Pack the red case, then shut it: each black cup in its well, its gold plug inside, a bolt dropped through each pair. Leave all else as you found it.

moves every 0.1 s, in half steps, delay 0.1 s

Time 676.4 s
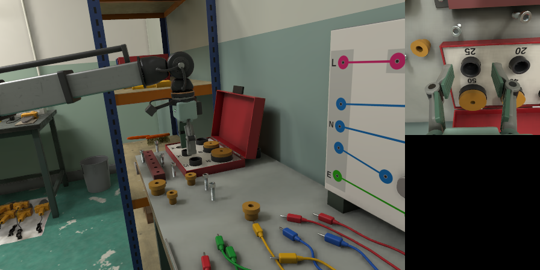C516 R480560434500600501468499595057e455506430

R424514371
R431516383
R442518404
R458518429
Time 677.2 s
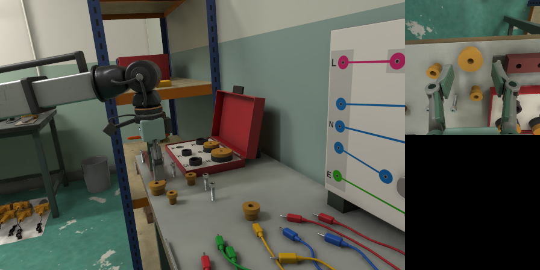C516 R463564405500600501468500595057e438510405

hold
hold
R498510501
R498518501
R498528501
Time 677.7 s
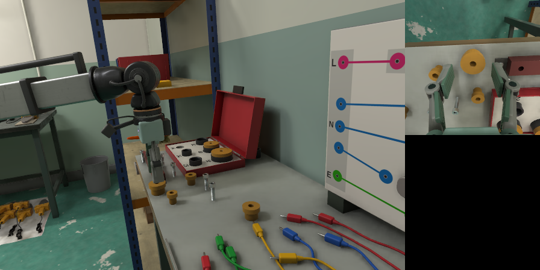C516 R463565404500600500468500595057e438510404

R500530500
R500526500
R500520500
R500514500
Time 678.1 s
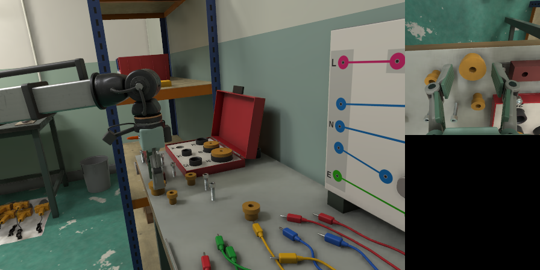C516 R462569404500600500468500595057e438514404

hold
hold
hold
hold
R500500500500500500460
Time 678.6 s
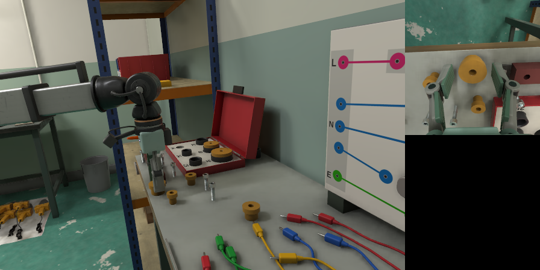C516 R462571404500600500468500595057e438515404

R500500500500500500460
R500500500500500500460
R500500500500500500460
R500500500500500500490
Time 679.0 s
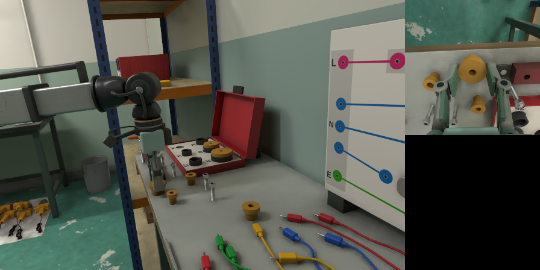C516 R462571404500600500468500595040e438515404

R500500500500500500490
R501490502500500500490
R502472503
R507448522
R516428551
R528422586
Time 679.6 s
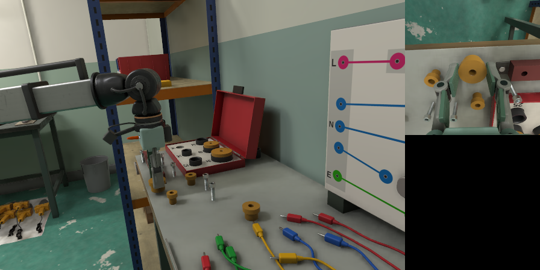C516 R463568405500600500468500595040e438513405

R539428615
R546444634
R548456644
R550468651
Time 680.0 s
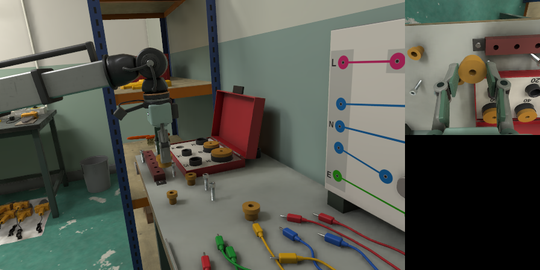C516 R468557419500600500468500595040e443503418

R552476654
R551484657
R551490657
R551498657
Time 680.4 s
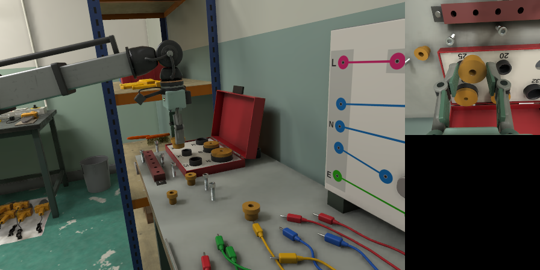C516 R475553442500600500468500595040e451499437

R550502655
R550510655
R551518652
R547526638
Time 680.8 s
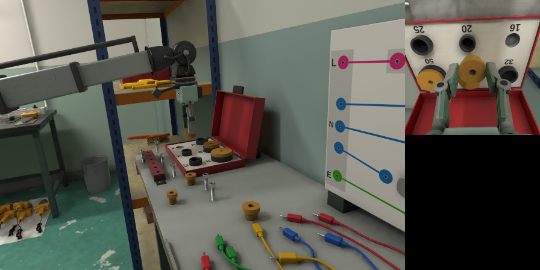C516 R483553465500600500468500595040e459499458

R538532613
R525534581
R515528550
R509520525
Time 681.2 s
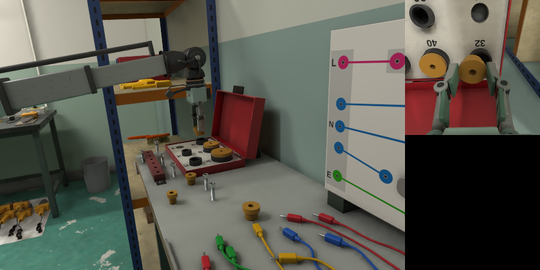C516 R489556483500600500468500595040e466503475

R504512510
hold
hold
R500500500
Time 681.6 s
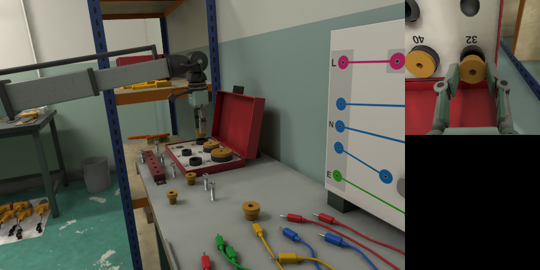C516 R490559487500600500468500595040e467505478

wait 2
R500508500
R500518500
R500530500
R502536499
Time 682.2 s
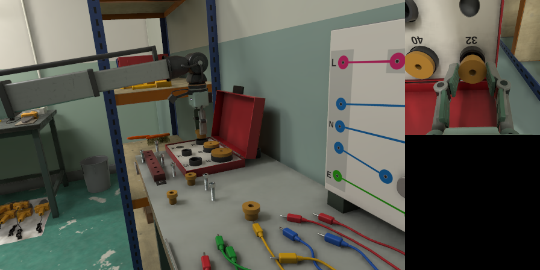C516 R490561487500600500468500595040e467506478

R500532500
R500526500
hold
R500508500
